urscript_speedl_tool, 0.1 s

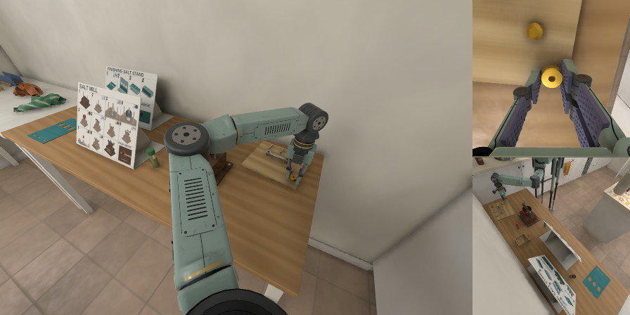R 220 492 473, 0 100 0, 88 0 -48, 25. Base. Camera 533, 0 65 76, 100 0 0

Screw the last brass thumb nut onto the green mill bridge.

speedl(in_tool([-0.003, -0.051, -0.143, -0.07, 0.05, -0.09]), a=5)
rq_move(255)
set_base([0.000, 0.000, 0.00])
